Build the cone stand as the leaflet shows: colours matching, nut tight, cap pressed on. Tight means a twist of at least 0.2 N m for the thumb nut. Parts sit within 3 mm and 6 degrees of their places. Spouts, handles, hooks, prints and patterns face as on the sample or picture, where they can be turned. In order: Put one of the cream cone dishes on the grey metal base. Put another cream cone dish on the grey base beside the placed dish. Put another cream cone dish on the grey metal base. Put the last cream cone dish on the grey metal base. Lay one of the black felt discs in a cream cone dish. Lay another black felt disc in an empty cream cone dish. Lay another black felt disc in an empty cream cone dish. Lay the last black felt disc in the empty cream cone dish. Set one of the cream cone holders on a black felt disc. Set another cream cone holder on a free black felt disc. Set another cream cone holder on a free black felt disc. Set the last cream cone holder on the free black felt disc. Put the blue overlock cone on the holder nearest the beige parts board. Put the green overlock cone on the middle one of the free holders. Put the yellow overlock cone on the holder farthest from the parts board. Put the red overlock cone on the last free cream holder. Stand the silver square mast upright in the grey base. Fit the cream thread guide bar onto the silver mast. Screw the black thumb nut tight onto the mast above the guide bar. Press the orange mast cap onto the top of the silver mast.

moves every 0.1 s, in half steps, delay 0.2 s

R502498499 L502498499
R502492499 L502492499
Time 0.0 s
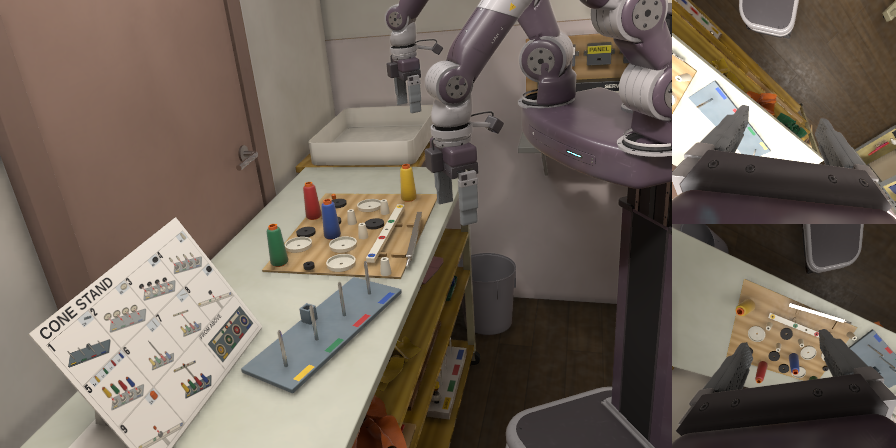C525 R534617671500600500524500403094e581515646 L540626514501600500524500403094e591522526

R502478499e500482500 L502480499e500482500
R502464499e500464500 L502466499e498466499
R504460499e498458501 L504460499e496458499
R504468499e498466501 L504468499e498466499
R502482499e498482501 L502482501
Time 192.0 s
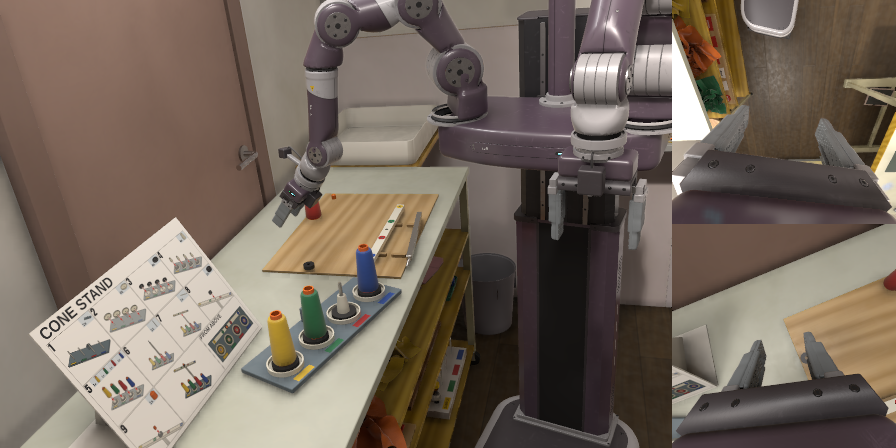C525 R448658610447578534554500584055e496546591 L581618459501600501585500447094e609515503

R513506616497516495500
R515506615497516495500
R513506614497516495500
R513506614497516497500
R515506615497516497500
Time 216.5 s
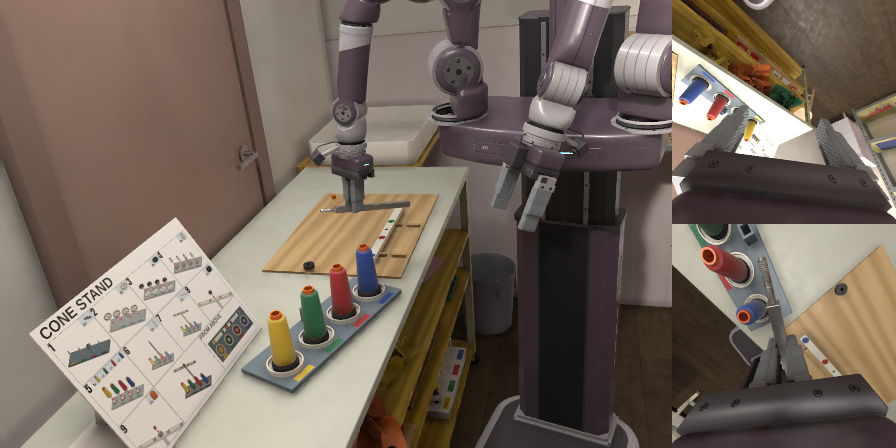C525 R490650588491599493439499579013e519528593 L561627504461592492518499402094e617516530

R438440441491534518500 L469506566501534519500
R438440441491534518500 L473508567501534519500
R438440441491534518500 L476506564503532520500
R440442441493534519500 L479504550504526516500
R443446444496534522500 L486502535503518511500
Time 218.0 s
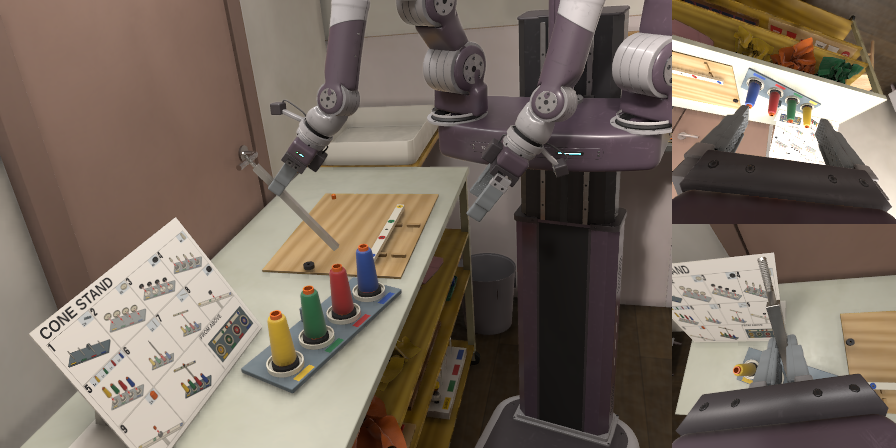C525 R454618553433573515521500598013e517513564 L551630528443581513477500403094e613521533

R506504493510522530500
R512508495512522530500
R513510498512522530500
R515512500515522529500
R516514501517520528500
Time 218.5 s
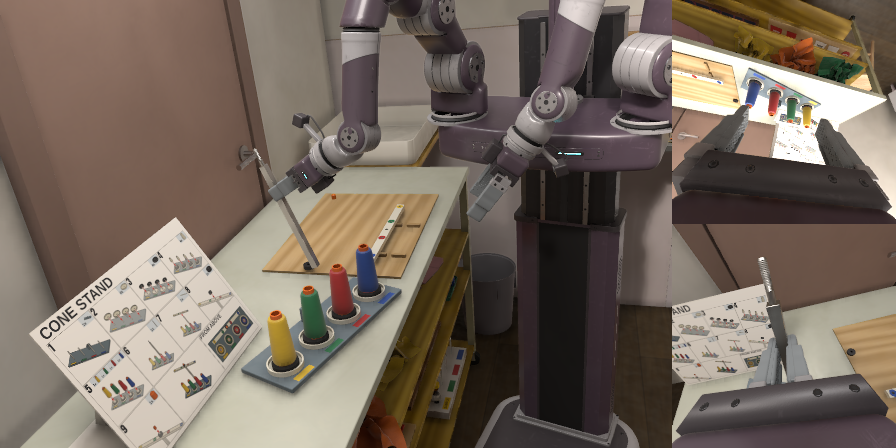C525 R455620551421550536542500591013e516524549 L551630528443581513477500403094e613521533

R519520499517520528500
R515544498514518525500
R513568499512514518500
R508568502507508510500
R505550504
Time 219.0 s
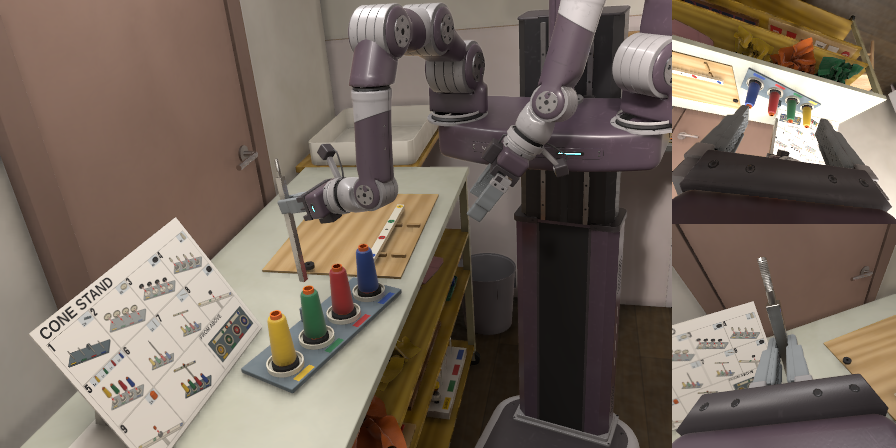C525 R458628550421524556558500581013e515545533 L551630528443581513477500403094e613521533

R503524503
R503506503e507510510 Le496500499
hold
hold
hold
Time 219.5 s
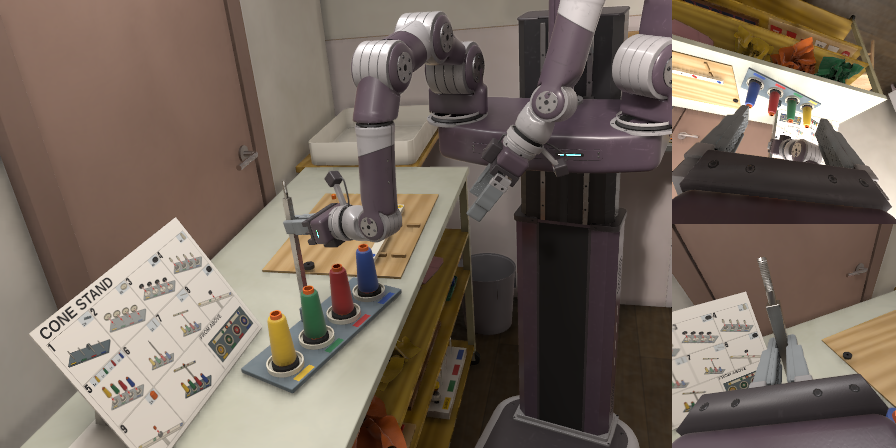C525 R459638551422521559560500580013e514559530 L551630528443581514477500403094e613521533

hold
hold
hold
L503498503
L505498504
hold
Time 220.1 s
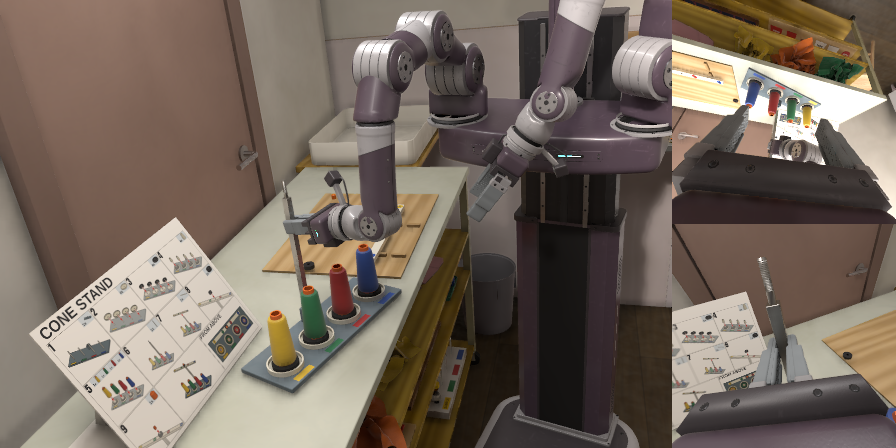C525 R459638550422521559560500580013e514559531 L551630528443581514477500403094e613521532

hold
L502498501
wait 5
R504508501
R506518500
R504520499
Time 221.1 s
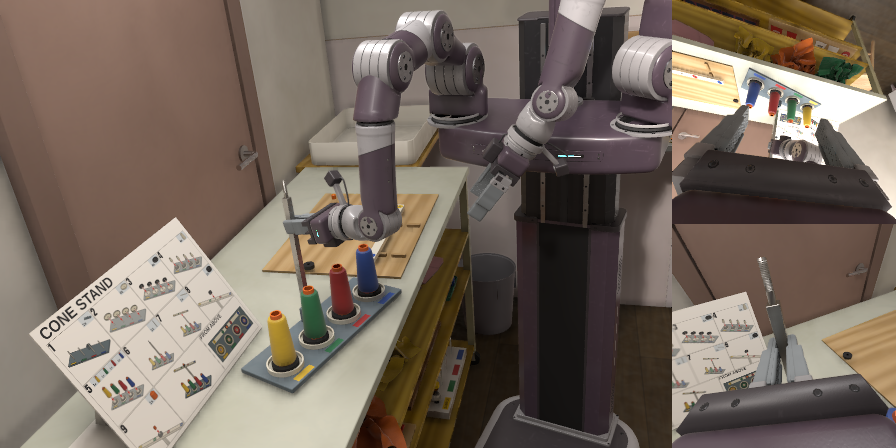C525 R459638550422521559560500580013e514559531 L551630528443581514477500403094e613521533

R504516501
R503514503
R502512501
R502510501
R502510501
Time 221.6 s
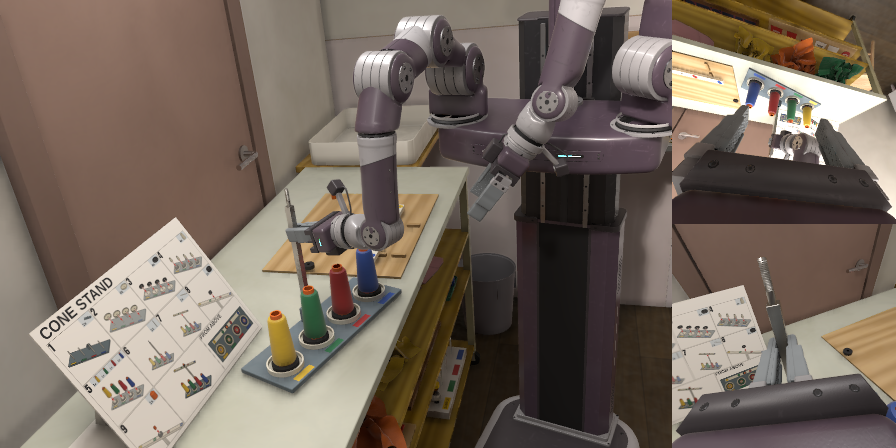C525 R460643550422521559560500580013e514564530 L551630528443581514477500403094e613521533

R502506501
hold
hold
hold
R503508503
R503518503e509526513 Le498500499
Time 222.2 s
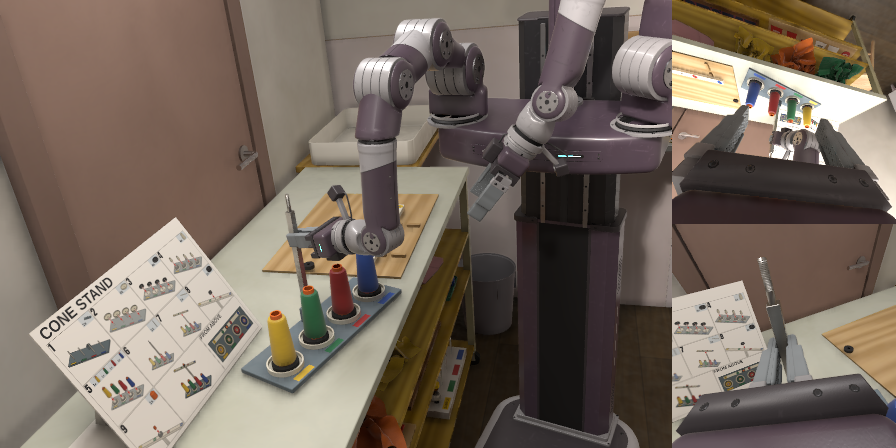C525 R459645550422521559560500580013e514567530 L551630528443581514477500403094e613521533

R502524501
R502524501
R502518501
R501514502500500500519
hold
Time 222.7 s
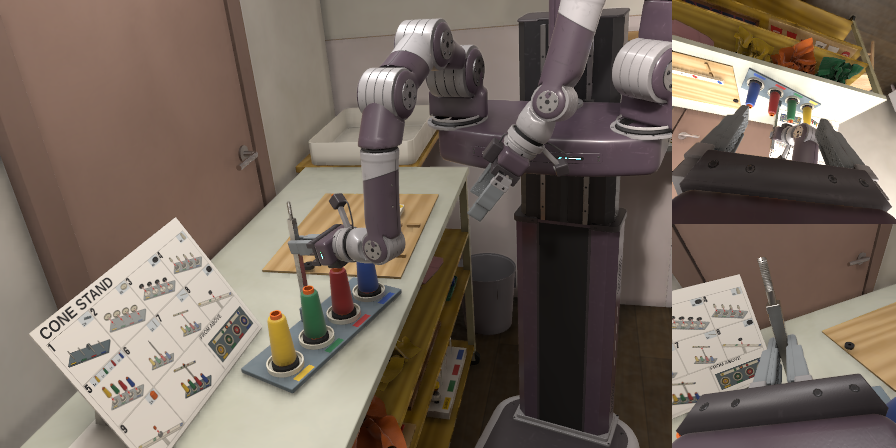C525 R459650550422521559560500580013e515572531 L551630528443581514477500403094e613521533

hold
hold
hold
hold
hold
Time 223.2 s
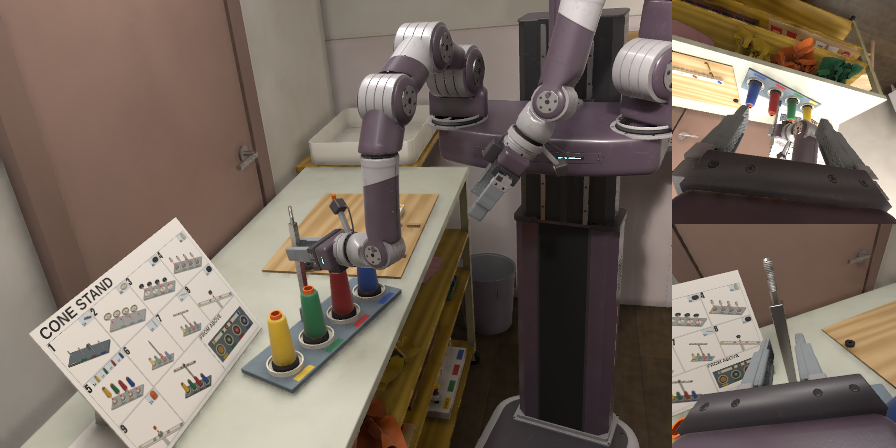C525 R459652550422521559560500580032e515574531 L551630528443581514477500403094e613521533

hold
hold
hold
hold
hold
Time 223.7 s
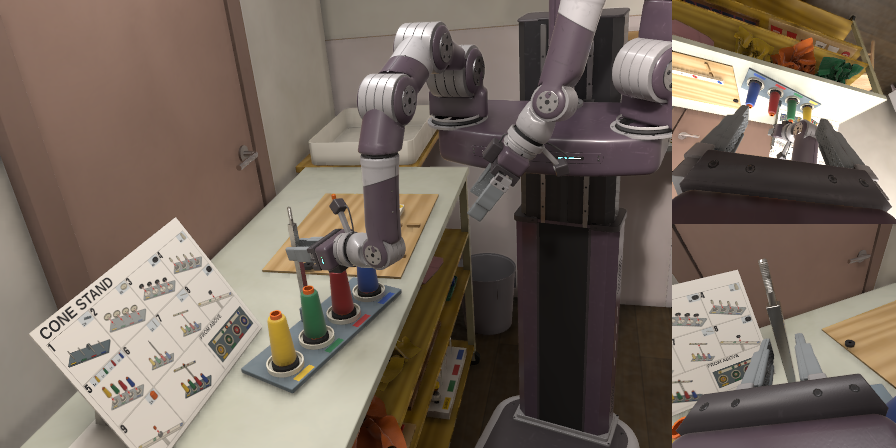C525 R459652550422521559560500580032e515574531 L551630528443581514477500403094e613521533

hold
hold
hold
R520494489
R538488476498498499503
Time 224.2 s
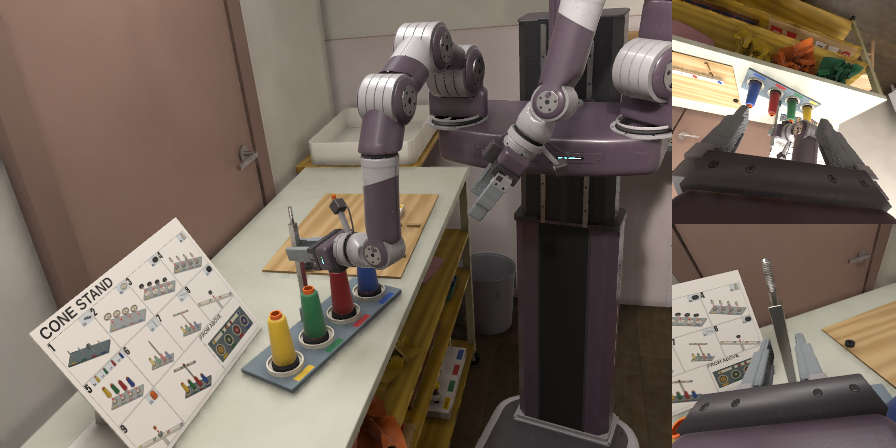C525 R459652550422521559560500580032e515574531 L551630528443581514477500403094e613521533

R551484469497496497500
R556480472494492492500
R541482493488488482500
R522486517484482475500
R512490530484480470500
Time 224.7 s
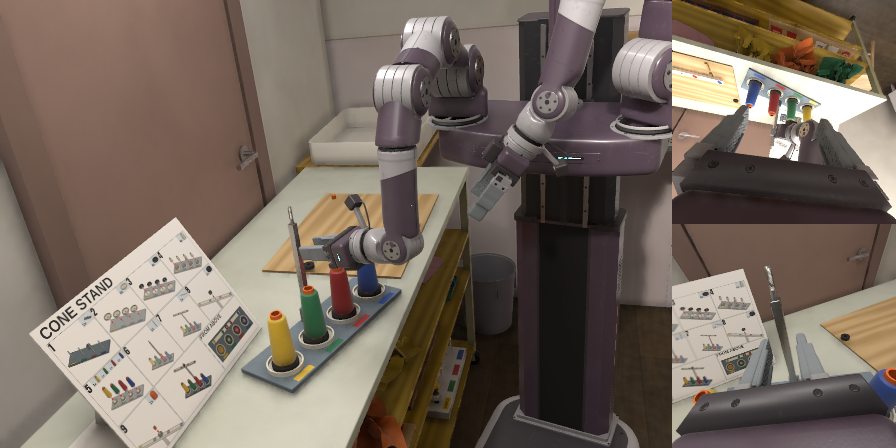C525 R469649544420524555557501582035e523569528 L551630528443581514477500403094e613521533

R512490532484480470500
R513488529484480468500e508430573
R515488527486480469500e504432572
R517488528488482468500e506436574
R517488528488482468500e509442579
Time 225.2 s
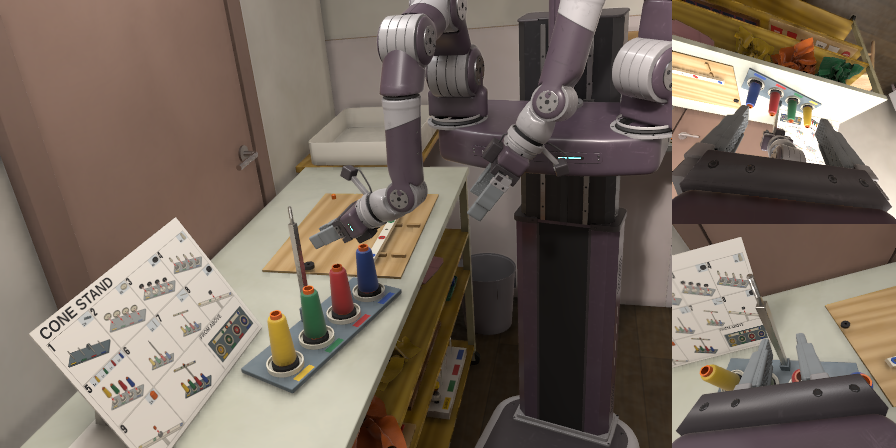C525 R473647550422551535541500591035e526550543 L551630528443581514477500403094e613521532

R517488528490480468500e507444577
R517486528490480468500e506448573
R517486528493480467500
R518486530495480467500
R520490533494478469500
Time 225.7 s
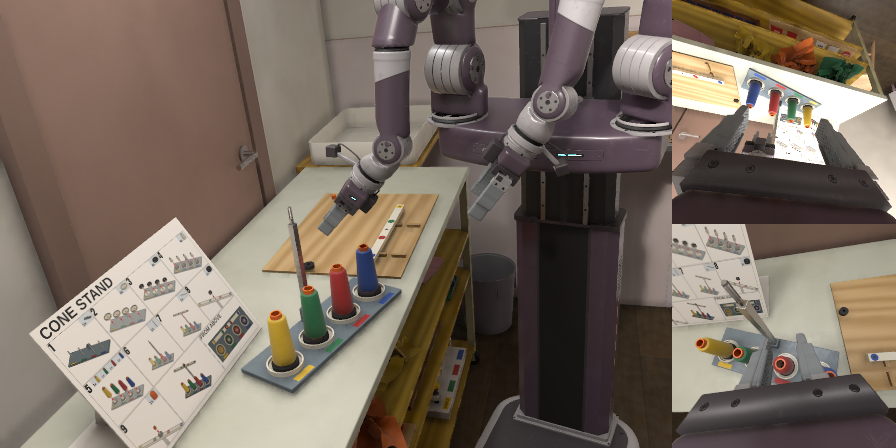C525 R477644558436575515524500597035e528534563 L551630528443581514477500403094e612521532

R523492538496476470500
R523496544498476470500
R524500548500474471500
R526506553502472471500
R527510558503470474500
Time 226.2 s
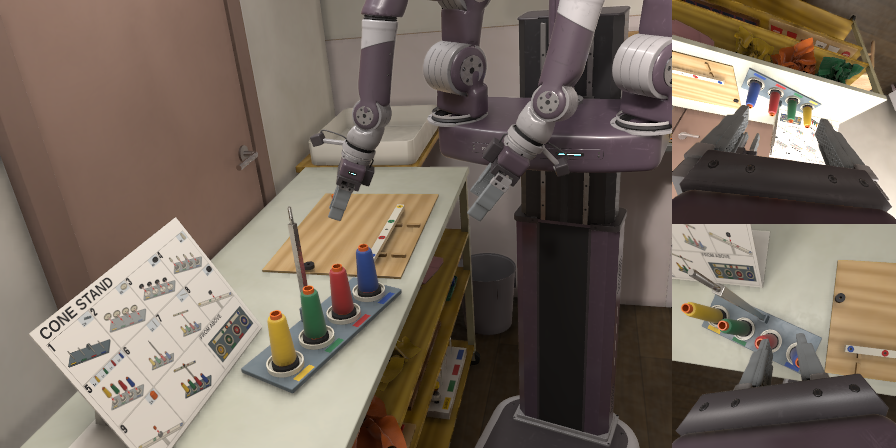C525 R482641567458591501502500600035e529525578 L551630528443581514477500403094e612521532

R529514565505470476500
R530518571505468481500
R530526577505466483500
R533532582506464487500
R534538587507464490500e484530549
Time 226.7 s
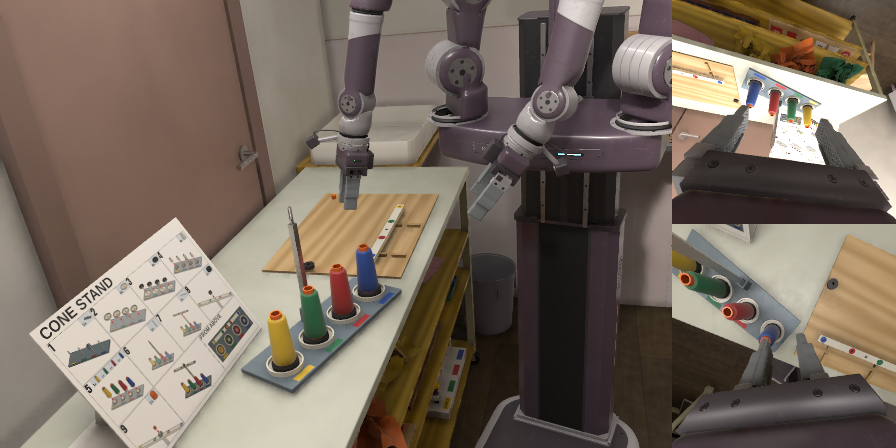C525 R489645583481598494474500597035e526524589 L551630528443581514477500403094e612521532

R534544591506464493500e476532555
R534548593506462493500
R531548594505462495500
R531548594507462496500
R533548595507462496500
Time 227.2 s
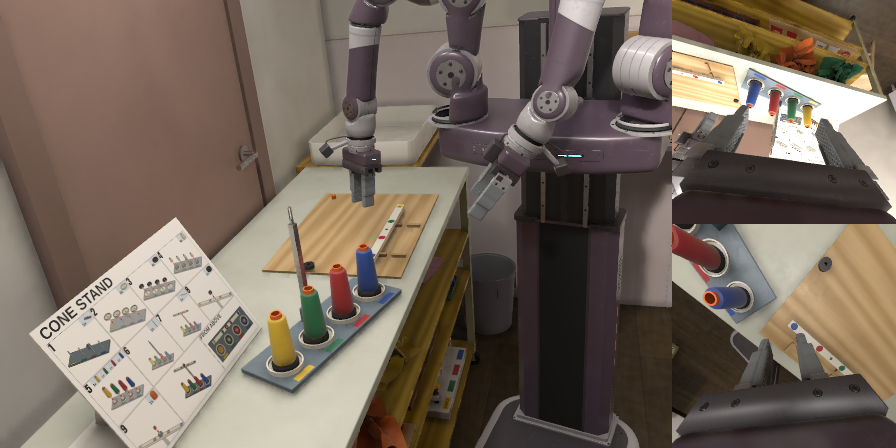C525 R497655607492599493443501582035e523532604 L551630528443581514477500403094e613521532

R534550593507462496500
R533550595509462498500
R531548596509460498500
R529550594509462496500
R526560582509468498500
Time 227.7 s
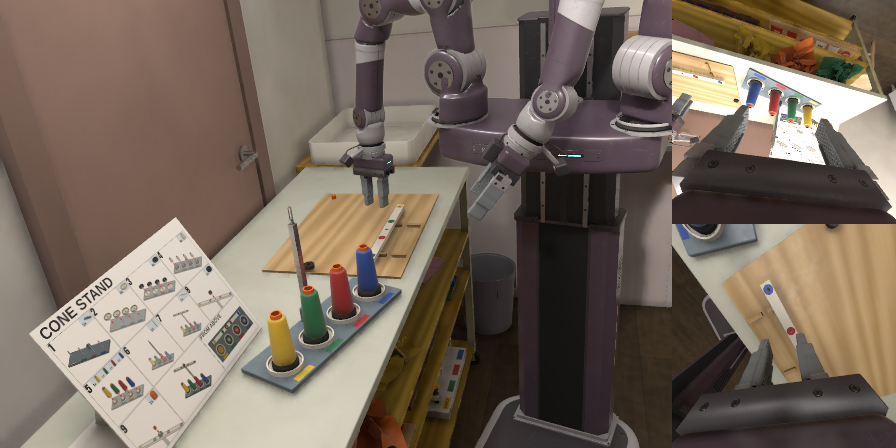C525 R506668632497600495418501557035e523544621 L551630529443581514477500403094e612521532

R521570564506474500500
R512564539506484500500
R504548514
R499526502
hold
